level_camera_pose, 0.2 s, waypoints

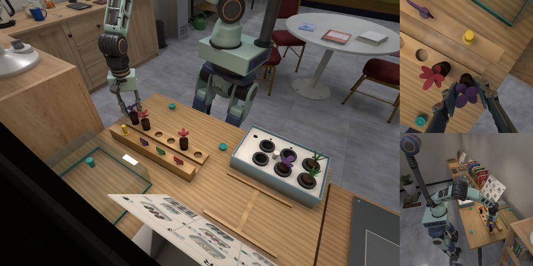R -271 556 641, 0 100 0, -98 0 -22, 39. Camera 644, 2 73 69, 100 -3 0
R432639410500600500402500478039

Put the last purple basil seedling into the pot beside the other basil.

R432629410500600500402500478025
